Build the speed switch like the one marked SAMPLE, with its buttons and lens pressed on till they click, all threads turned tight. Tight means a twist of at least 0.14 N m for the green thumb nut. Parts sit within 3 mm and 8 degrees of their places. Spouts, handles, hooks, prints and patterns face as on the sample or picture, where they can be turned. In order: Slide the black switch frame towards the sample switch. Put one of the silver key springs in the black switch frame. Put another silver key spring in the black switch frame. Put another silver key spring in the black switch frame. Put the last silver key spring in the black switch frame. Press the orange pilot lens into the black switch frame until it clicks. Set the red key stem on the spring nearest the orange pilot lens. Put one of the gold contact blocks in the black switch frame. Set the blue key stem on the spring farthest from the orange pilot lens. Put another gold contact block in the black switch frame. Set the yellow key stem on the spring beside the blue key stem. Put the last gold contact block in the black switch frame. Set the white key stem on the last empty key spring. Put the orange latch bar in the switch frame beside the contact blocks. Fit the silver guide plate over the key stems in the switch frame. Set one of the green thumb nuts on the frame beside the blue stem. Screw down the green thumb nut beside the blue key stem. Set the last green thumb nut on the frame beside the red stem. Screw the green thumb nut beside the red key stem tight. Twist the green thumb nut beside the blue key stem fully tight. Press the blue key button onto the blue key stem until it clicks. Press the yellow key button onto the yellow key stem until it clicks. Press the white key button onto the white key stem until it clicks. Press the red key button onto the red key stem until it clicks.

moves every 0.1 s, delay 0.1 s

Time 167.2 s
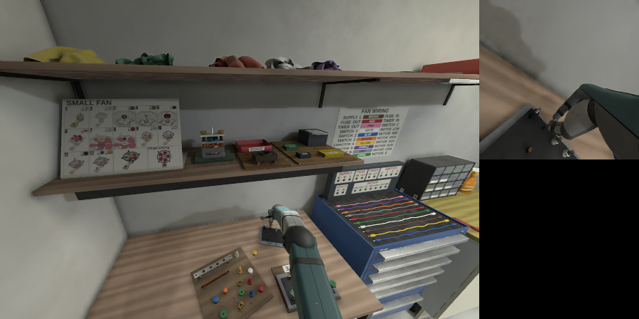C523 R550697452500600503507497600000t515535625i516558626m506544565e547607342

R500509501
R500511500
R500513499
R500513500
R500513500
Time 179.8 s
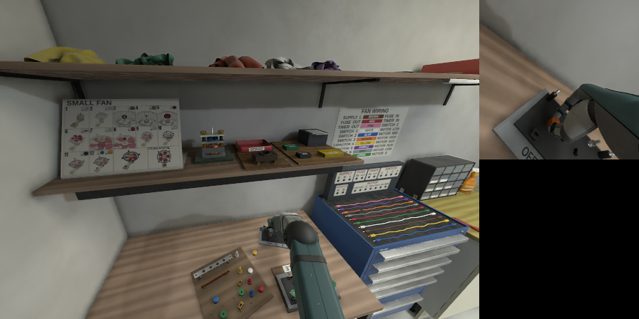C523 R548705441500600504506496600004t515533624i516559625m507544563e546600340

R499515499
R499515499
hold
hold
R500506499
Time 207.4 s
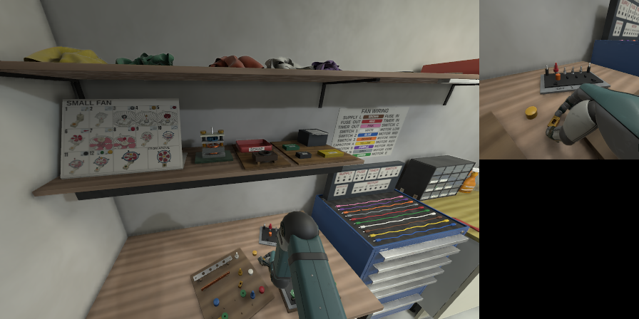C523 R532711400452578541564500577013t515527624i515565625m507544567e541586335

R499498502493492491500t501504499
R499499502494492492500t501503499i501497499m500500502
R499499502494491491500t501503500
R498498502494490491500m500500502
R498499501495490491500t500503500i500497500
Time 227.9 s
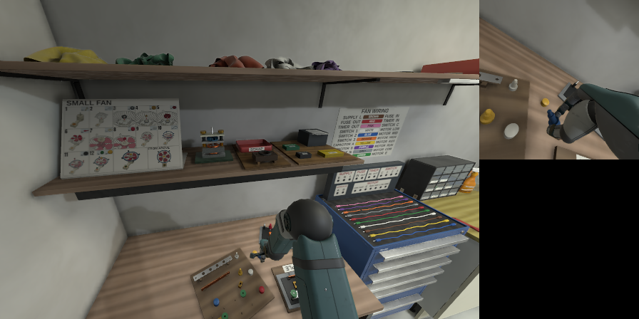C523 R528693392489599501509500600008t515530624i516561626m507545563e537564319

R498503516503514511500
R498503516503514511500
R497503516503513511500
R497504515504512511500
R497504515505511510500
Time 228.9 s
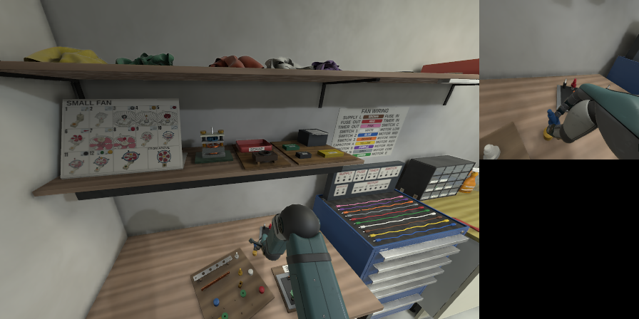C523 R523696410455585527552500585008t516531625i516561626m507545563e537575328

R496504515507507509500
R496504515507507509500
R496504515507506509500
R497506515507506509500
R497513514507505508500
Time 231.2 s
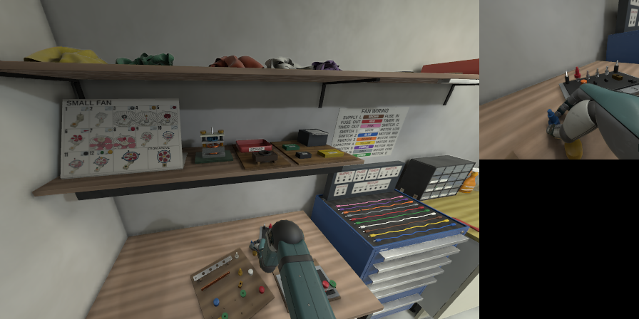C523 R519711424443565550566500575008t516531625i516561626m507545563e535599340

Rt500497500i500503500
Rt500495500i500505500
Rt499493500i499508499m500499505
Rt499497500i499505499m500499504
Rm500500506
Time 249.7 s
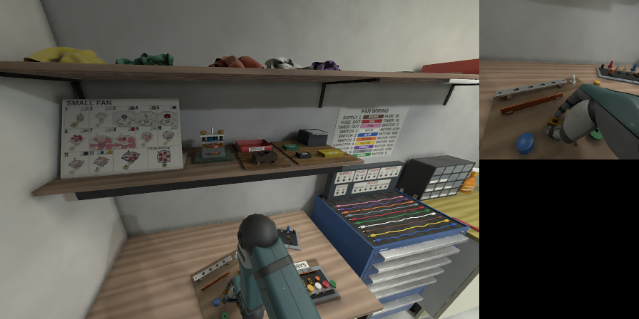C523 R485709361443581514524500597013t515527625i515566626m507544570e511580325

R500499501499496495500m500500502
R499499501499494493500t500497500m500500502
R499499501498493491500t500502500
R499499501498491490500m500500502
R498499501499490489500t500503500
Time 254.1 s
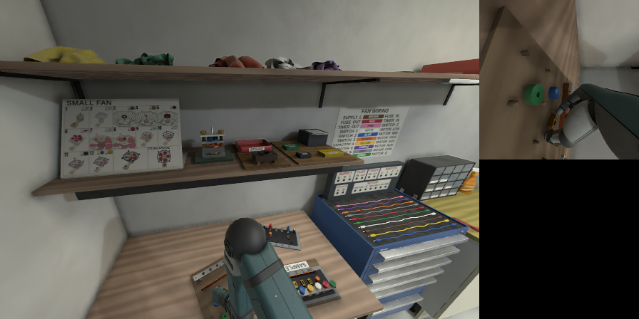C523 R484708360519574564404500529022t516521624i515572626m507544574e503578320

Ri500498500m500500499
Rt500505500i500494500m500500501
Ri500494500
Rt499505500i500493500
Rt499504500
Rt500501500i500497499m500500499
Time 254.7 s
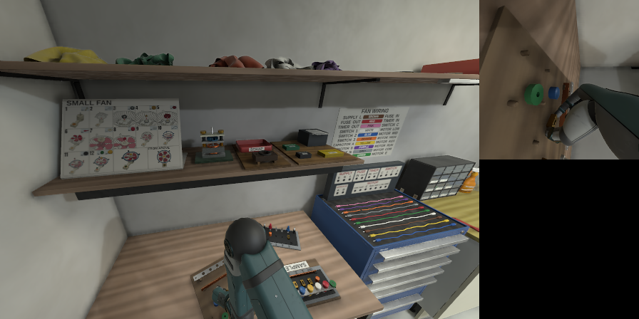C523 R484708360519574564404500529014t516526625i515565626m507543574e503578320

Rm500500498
R501500500499500500500
R501500500498501500500m500500498
R500500501496503501500
R500500501493505503500
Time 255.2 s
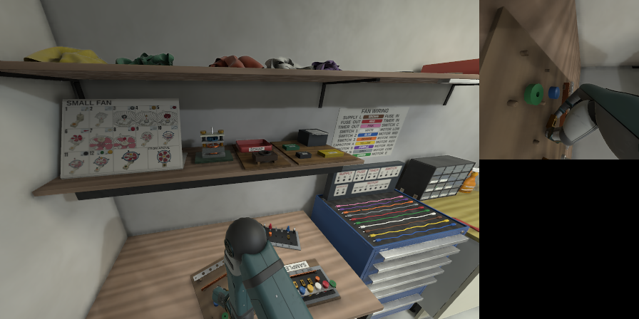C523 R484708360520575563404500530014t515525625i515564626m507544573e503578320

R500499501492506503500
R500499502491507503500
R500499502490508504500
R500499502490509505500
R500499502491510505500
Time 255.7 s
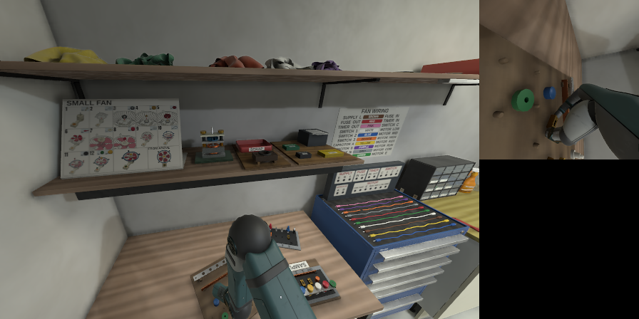C523 R484709361522585548409500541014t515525625i515564626m507544572e505574318

R500499502491510505500
R500499502491510505500
R500499502491511506500
R501499502492512506500
R501500502492512506500
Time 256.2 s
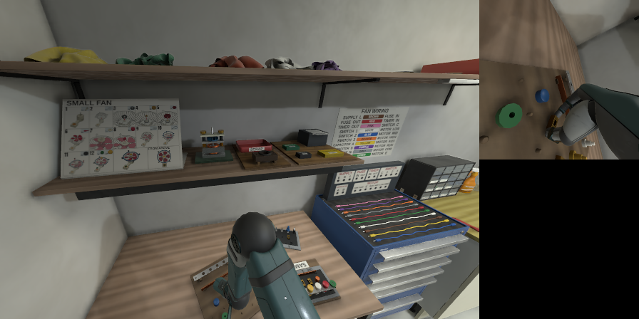C523 R484708361520594529418500558014t515525625i515564626m507544572e507571317

R501500502492513507500
R501499502493513507500
R501499502493514507500
R502500502493514508500
R502500502494515508500
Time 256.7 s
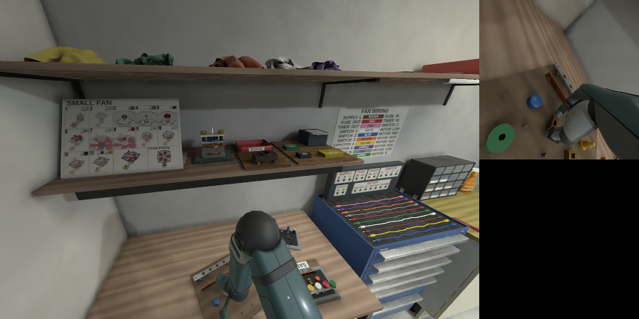C523 R484708361512599510435500576014t515525625i515564626m507544572e509570317

R502500501494515509500
R502500501495514508500
R502500501496513508500
R502500501497510507500
R502500500498507505500
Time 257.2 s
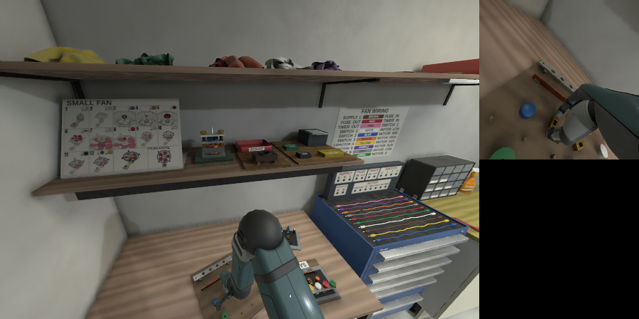C523 R484708361498600499458500591014t515525625i515564625m507544572e511570318

R501500500499504503500t500501500i500499500
Rt500499500i500499500
Rt500498500i500502500
Rt500496500i500504500
hold
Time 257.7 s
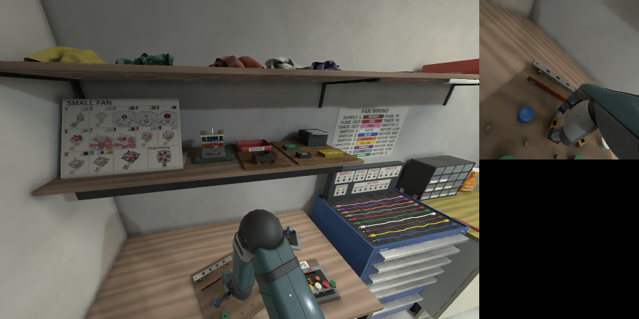C523 R484708361493600497465500594015t515524625i515564626m507544572e511570318

Rt500500499i500505500m500500501
Rt500502500i500503500
Rm500500502
hold
Rt500501500
hold
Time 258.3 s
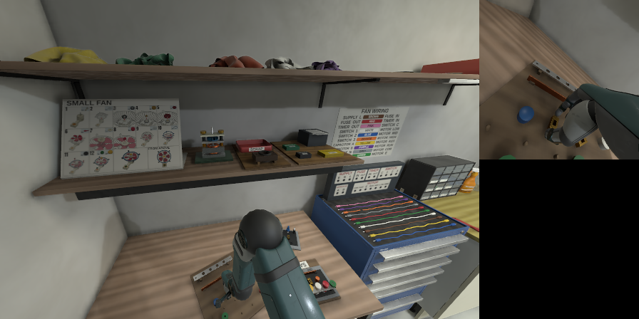C523 R484708361493600498464500593018t515523625i515570626m507544574e511570318

hold
R501500499500498499500
R501500497501496497500t500506500i500494500
hold
Rt500506500i500494500
Rt500502499i500498499
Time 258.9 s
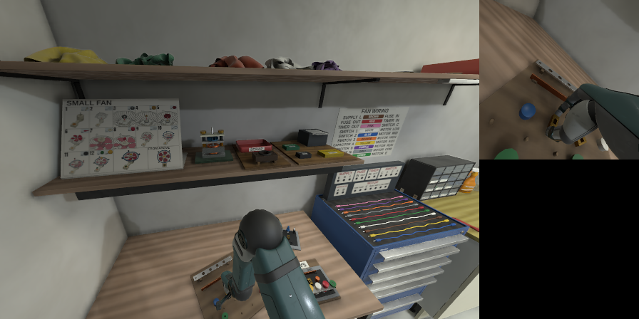C523 R485708361496600498461500592013t515527625i515566626m507544574e511570318

Rt500505498i501494498
Rt500509497i501490497m500500497
R500498500t500512497i501489497
R500489500m500500497
R502479501m500500497
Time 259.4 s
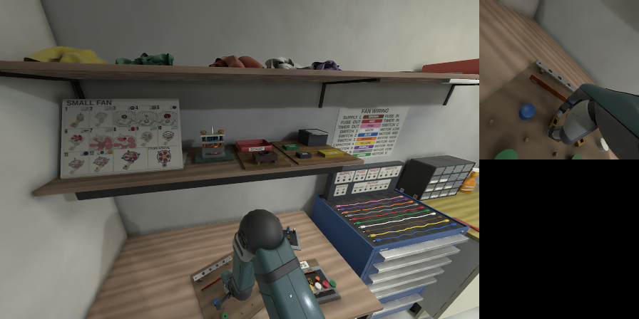C523 R485708361496600498461500592011t515528624i515565625m507544571e511570318

R510472509500503500500m500500497
R521470519500506500500m500500497
R531479528500509500500
R538491534500511500500t501510497m500500497
R541498538500512500500
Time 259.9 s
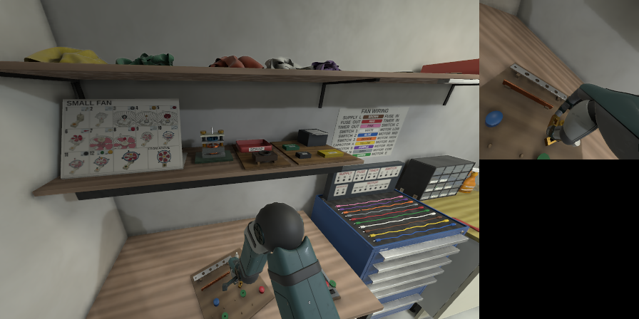C523 R494695370495600499471500596011t515528624i515565625m507544568e519561313

R542499539500511500500
R543498538500511500500m500500497
R543498537500510500500
R542498537500510499500
R543498538500509500500m500501499
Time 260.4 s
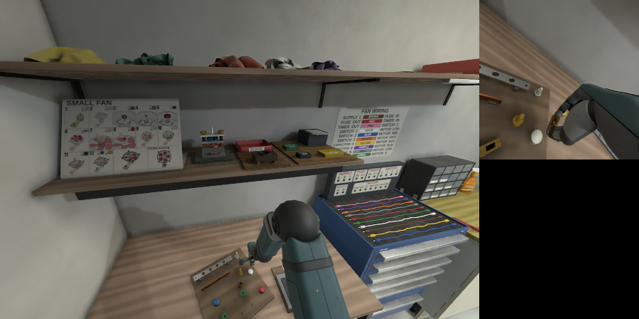C523 R516694390495600499491500600011t515528624i515565625m507544563e530564319

R543498538501509500500
R543498538501508500500
R542498537500508500500
R542498537500508500500
R542498537501507500500
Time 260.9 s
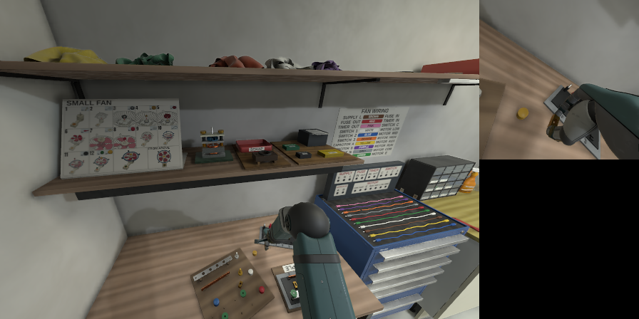C523 R538693411495600499508501600011t515528624i515565625m507545563e541571326

R542498537501506499500
R542498537501506499500
R541499536501506500500
R538507534500506500500
R534514530500505500500
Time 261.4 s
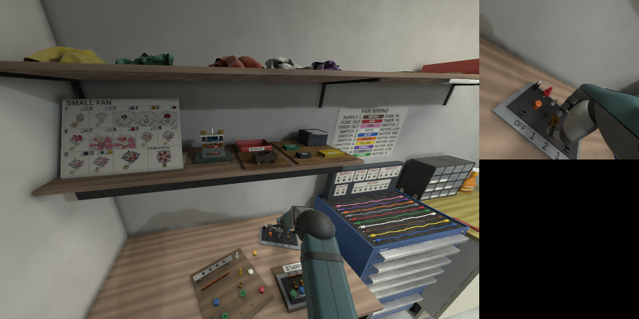C523 R560693431495600500520501598011t515529624i515565625m507545563e550583333

R521519518
R508519506
R502513501
R501506500
R500503500501500500500
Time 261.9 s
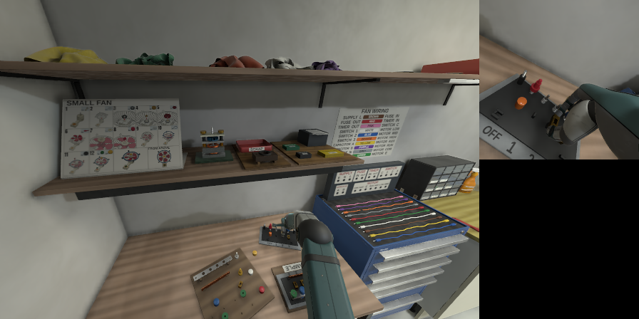C523 R567701438495600500523501597011t515529624i515565625m507545563e555596338

R500501499
hold
hold
hold
R499504500
R498508499
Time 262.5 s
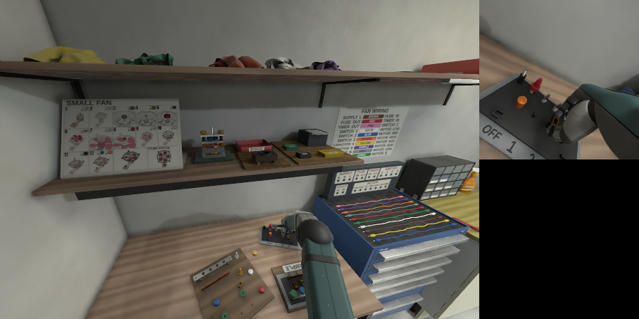C523 R567702437495600501523500597011t515529624i515565625m507545563e555597338

R499511499
R500510500
R500507500
hold
hold
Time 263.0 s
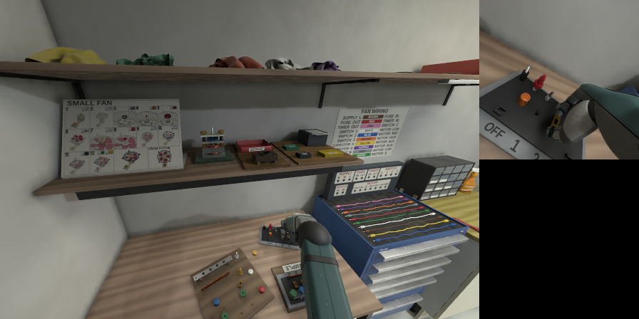C523 R567705438495600502523499597012t515528624i515564625m507545563e555599339

hold
R500497499
R500488499
R500488499
R500494500
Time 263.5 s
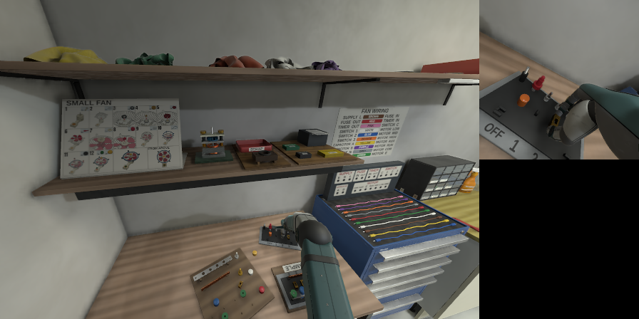C523 R567703437495600501523500597011t515529624i515565625m507545563e555598339

R500498501
hold
hold
hold
hold
R500504500
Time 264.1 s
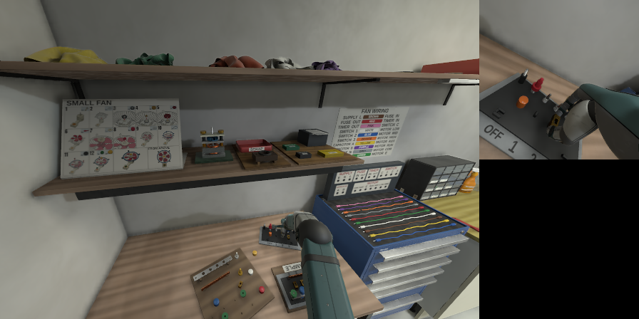C523 R567702437495600501523500597011t515529624i515565625m507545563e554597338

R500508500500499499500
R500510500
R500510500
R500507500
hold
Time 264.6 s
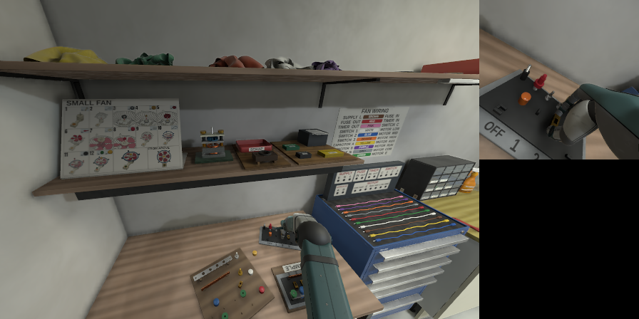C523 R567706437496600501522500598011t515529624i515565625m507545563e555600339

hold
hold
Rt501505499i501494499
Rt500499500i500499500
Rt500498500i500502500
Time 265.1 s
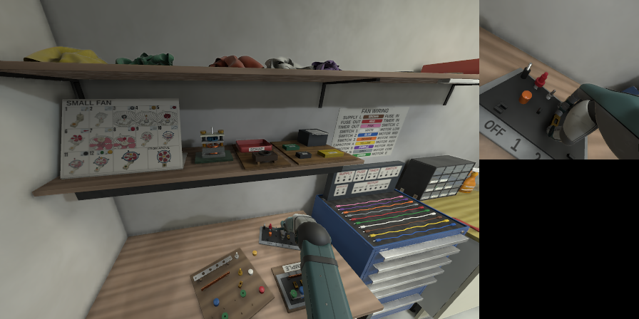C523 R567707437496600501522500598012t515529624i515565625m507545563e555600339

Rt500496500i500504500
hold
Rt500498500
Rm500499505
Ri500501500m500499506
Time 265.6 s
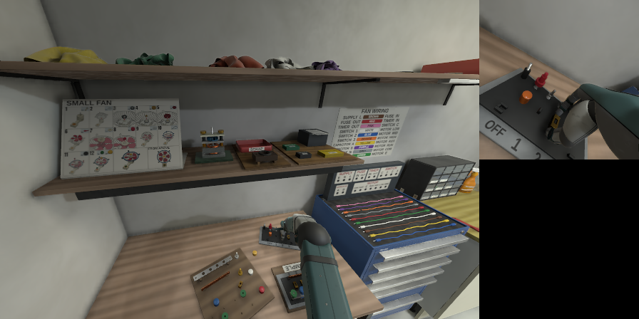C523 R567707437496600501522500598018t515525624i515569626m507545563e555600339

R500494500t500499501m499500507
R500484500m499500506
R494475495500499500500t500502500i500495499m499500506
R484471486500497500500t501511497i502487497m500500502
R472476477499495500500t501506499i501494499m500500502
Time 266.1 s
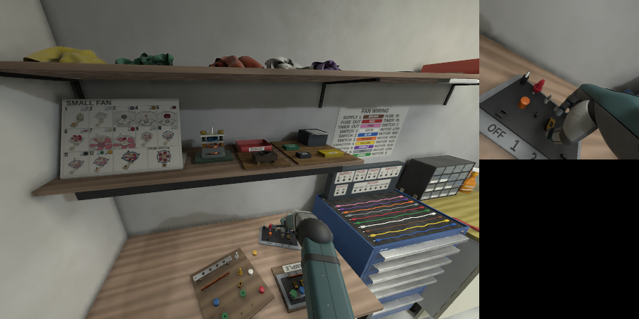C523 R565699436496600501521499598016t515525624i515568625m506544573e554595338

R463489470499494500500t501511498i501491498m500500498
R459498467500493499500t500496502i499506502m500500501
R458501466500492499500
R457500466499492499500t499493501m500500502
R457500466499492500500
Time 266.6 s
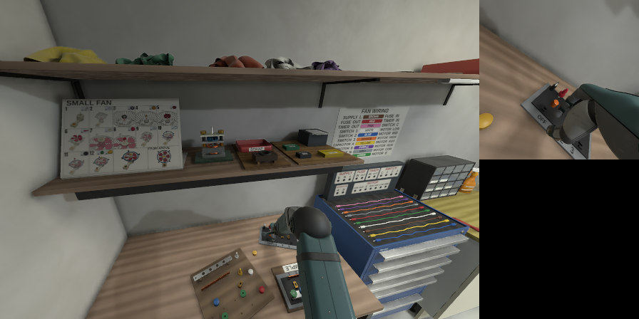C523 R545695419498600501508499600012t516528624i515566626m506544574e546578331

R457501466499492500500
R457501466499491499500
R456500466499490499500
R456500466500490499500
R456500466500490500500
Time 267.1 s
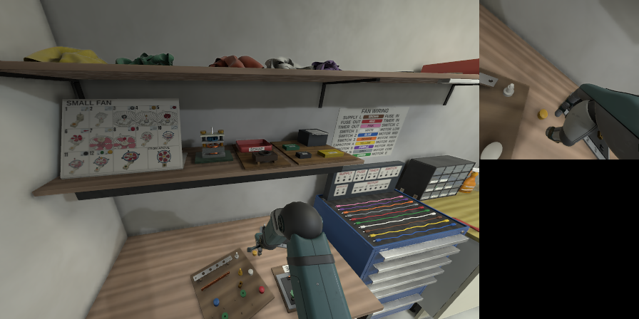C523 R523695401499600500491500600014t515527624i515567626m506544574e535569324

R457501466499490500500
R459506468499490500500
R463516471500490499500
R473521480500493500500
R486522490
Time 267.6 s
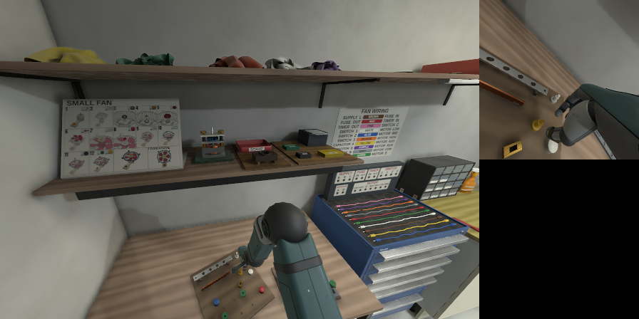C523 R503699384500600500473500596014t515526624i515567626m506544574e525567320

R495517497500499500500
R498509499
R499503499
R500501500
hold
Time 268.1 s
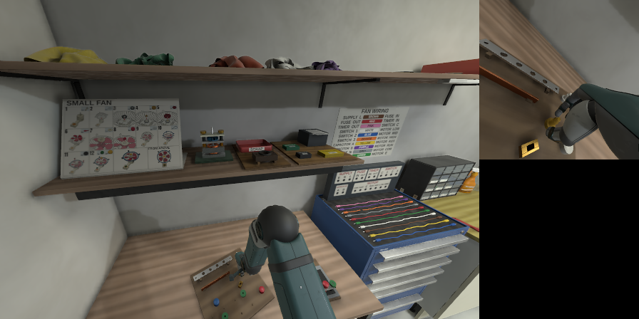C523 R500705383500600500471500596014t515526624i515567626m506544574e522571323

hold
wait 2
Rt500501500i500497499
Rt500505499i500493498m500500498
Rt500501500i500498499m500500501
Rt500504499i500496499m500500499
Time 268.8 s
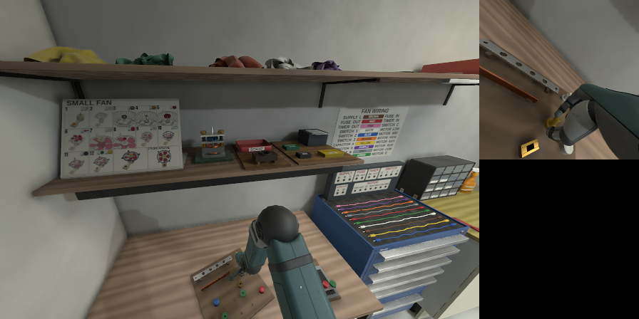C523 R500705383500600500471500596010t515529624i515563625m506544573e522571323

Rt501505499i501495499m500500497
hold
Rm500500497
Rt499497501i499504501m500500503
Rt500501500i500501500m500500502
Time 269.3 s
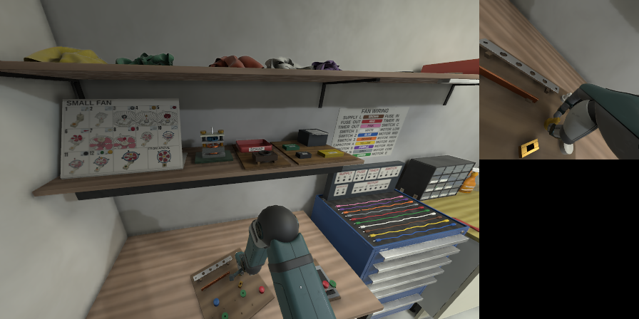C523 R500705383500600500471500596004t516533623i516559624m506544570e522571323

Rt500504499i500497499m500500498
Rt500505499m500500497
Rt499501501i499501501m500500503
Rt500499501i500503501m500500504
Rt500503500i500499500m500500501
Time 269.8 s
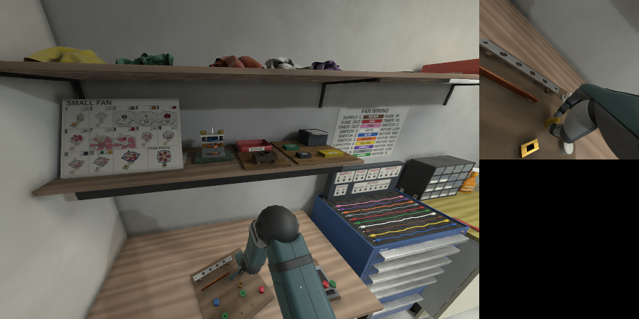C523 R500705383500600500471500596004t515533624i516561625m506543573e522571323

R500494500t501506499i501495499m500500497
R500484500
R508478507500502500500m500500497
R521477520500506500500t500505499i500495499m500500497
R532482531500509500500m500500497
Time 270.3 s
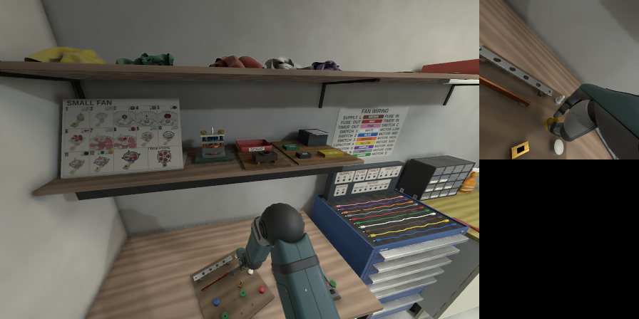C523 R503698385500600500474500596001t516535624i516560625m507543570e523567321

R539488537500509500500t500506498i500494498m500500497
R542492539500509500500i501494498m500500497
R542493540500509500500m500500497
R543493540501509500500
R543493539501508500500m500501498
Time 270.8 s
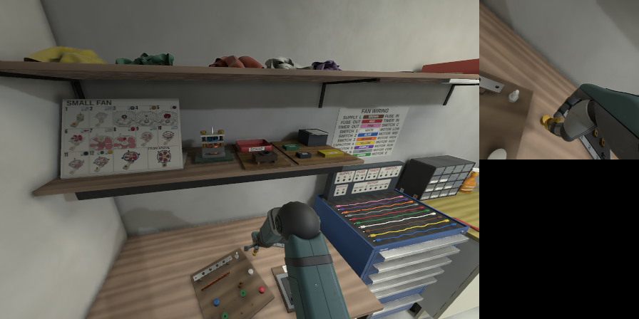C523 R523693405500600500491500600001t515535624i516559625m507544565e534569324

R543493539501508500500
R543494539501508500500
R543493539501507500500
R542493539501506499500
R542493539501506500500
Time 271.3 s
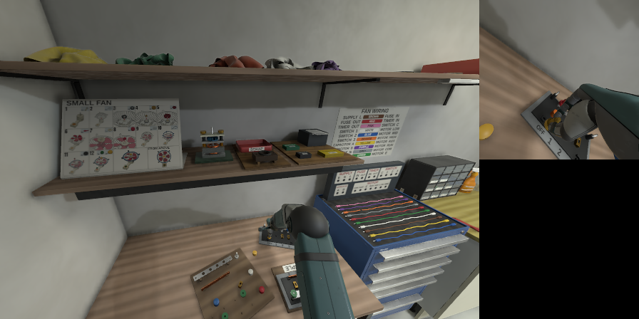C523 R545689426500600501505499600002t515535624i516559625m507545564e543577330

R542493539501506500500
R542496538501506500500
R540503536501505500500
R530510528501504500500
R516517514
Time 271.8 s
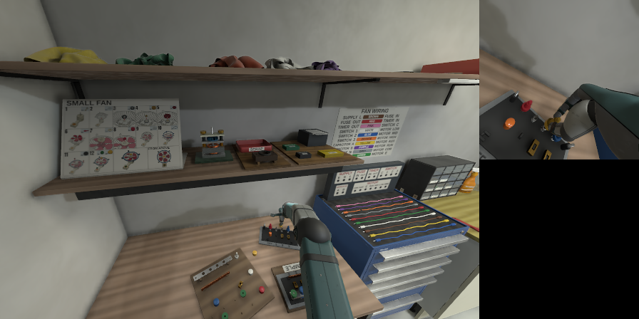C523 R567688447500600501516499599002t515535624i516559625m507545564e553595338

R505516504
R501510501
hold
R501501500
hold
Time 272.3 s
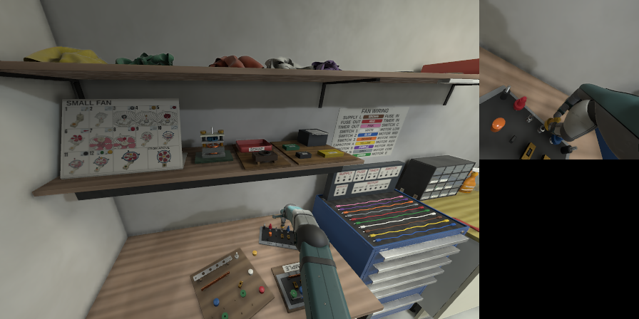C523 R569694449500600502517498599002t515535624i516559625m507545564e555604340

hold
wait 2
R500503500
R500506499
R500508499
R500508500
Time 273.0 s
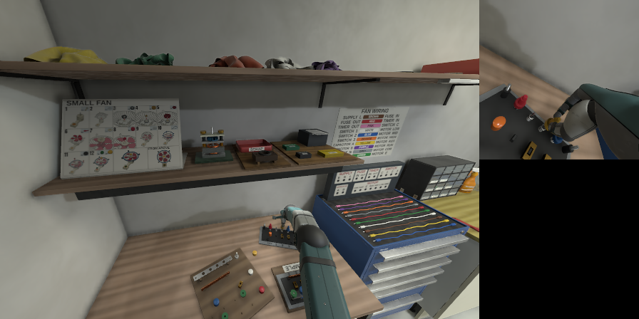C523 R569695449500600502517498599002t515535624i516559625m507545564e555605340

R500509500
R500510500
R500506500
R500502500
hold
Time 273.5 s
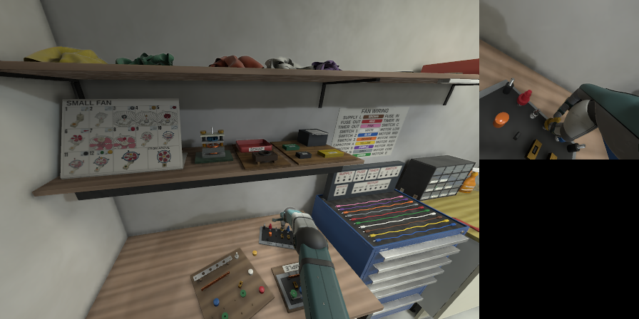C523 R569700449500600502517498599002t515535624i516559625m507545564e555608341

hold
R500500500t500503499i500497499
Rt500500501i500499500
Rt500498500i500502500
Rt500498500i500503500
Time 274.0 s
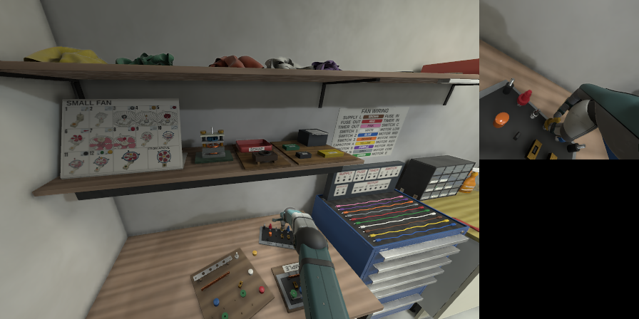C523 R569700449500600502517498599003t515534624i516560625m507545564e555608341

hold
hold
R500494500t500498500m500499504
R500484500t500497500i499501500m500500504
R497473496500501501500t500490500i499509500m500500504
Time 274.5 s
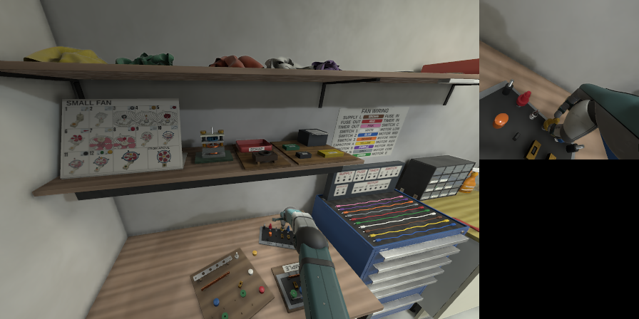C523 R569698449500600502517498599006t515532624i516562625m507544565e555607341

R493465491500502502500m500498504
R487470483501503504500m500498505
R480486475501505506500t500497500
R476499471501506507500i500501501m499501504
R474504470501507508500m499501502
